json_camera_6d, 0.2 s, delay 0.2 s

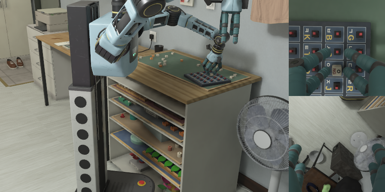R 289 -210 1122, -1 92 39, 15 -38 91, 112, tips 19 -66 131, 19 66 131, -19 66 131, -19 -66 131. L 374 -144 1856, -15 74 66, 91 -15 38, 20, tips 19 19 131, 19 -17 131, -19 -19 131, -19 19 131. Base. Camera 636, 1 -92 -39
{"right": {"position": [0.289, -0.210, 1.122], "rotation": [-0.988, -0.071, 0.138, 0.154, -0.381, 0.911], "gripper": 0.112, "thumb": [0.019, -0.066, 0.131], "index": [0.019, 0.066, 0.131], "middle": [-0.019, 0.066, 0.131], "ring": [-0.019, -0.066, 0.131]}, "left": {"position": [0.374, -0.144, 1.856], "rotation": [-0.379, -0.660, 0.649, 0.913, -0.152, 0.379], "gripper": 0.020, "thumb": [0.019, 0.019, 0.131], "index": [0.019, -0.017, 0.131], "middle": [-0.019, -0.019, 0.131], "ring": [-0.019, 0.019, 0.131]}, "base": [0.000, 0.000, 0.000]}

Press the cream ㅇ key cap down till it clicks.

{"right": {"position": [0.289, -0.210, 1.122], "rotation": [-0.988, -0.070, 0.138, 0.154, -0.382, 0.911], "gripper": 0.112, "thumb": [0.019, -0.066, 0.131], "index": [0.019, 0.066, 0.131], "middle": [-0.019, 0.066, 0.131], "ring": [-0.019, -0.066, 0.131]}, "left": {"position": [0.373, -0.154, 1.851], "rotation": [-0.380, -0.650, 0.658, 0.913, -0.148, 0.380], "gripper": 0.031, "thumb": [0.019, 0.024, 0.131], "index": [0.019, -0.024, 0.131], "middle": [-0.019, -0.022, 0.131], "ring": [-0.019, 0.022, 0.131]}, "base": [0.000, 0.000, 0.000]}
